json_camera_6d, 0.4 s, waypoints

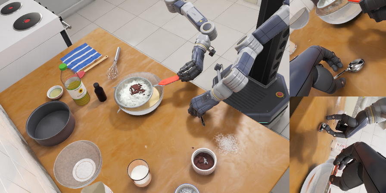R 166 -91 1117, -79 56 26, 28 70 -65, 22, tips 15 26 125, 21 64 125, 4 61 126, -12 57 122, -28 59 109. L 238 62 1082, 13 55 83, 98 -18 -3, 23, tips 15 -28 124, 24 -66 126, 6 -66 125, -10 -40 66, -22 -39 59. Camera 928, -18 -62 -77
{"right": {"position": [0.166, -0.091, 1.117], "rotation": [0.549, 0.441, 0.710, 0.279, 0.704, -0.653], "gripper": 0.022, "thumb": [0.015, 0.026, 0.125], "index": [0.021, 0.064, 0.125], "middle": [0.004, 0.061, 0.126], "ring": [-0.012, 0.057, 0.122], "little": [-0.028, 0.059, 0.109]}, "left": {"position": [0.238, 0.062, 1.082], "rotation": [-0.134, -0.818, 0.560, 0.983, -0.181, -0.030], "gripper": 0.023, "thumb": [0.015, -0.028, 0.124], "index": [0.024, -0.066, 0.126], "middle": [0.006, -0.066, 0.125], "ring": [-0.010, -0.040, 0.066], "little": [-0.022, -0.039, 0.059]}}

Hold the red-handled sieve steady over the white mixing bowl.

{"right": {"position": [0.166, -0.091, 1.117], "rotation": [0.549, 0.441, 0.710, 0.279, 0.704, -0.653], "gripper": 0.007, "thumb": [0.015, 0.029, 0.124], "index": [0.021, 0.064, 0.125], "middle": [0.004, 0.059, 0.125], "ring": [-0.012, 0.057, 0.122], "little": [-0.028, 0.060, 0.109]}, "left": {"position": [0.236, 0.061, 1.081], "rotation": [-0.134, -0.818, 0.560, 0.983, -0.181, -0.030], "gripper": 0.023, "thumb": [0.015, -0.028, 0.125], "index": [0.024, -0.066, 0.126], "middle": [0.006, -0.066, 0.126], "ring": [-0.010, -0.040, 0.066], "little": [-0.021, -0.039, 0.059]}}
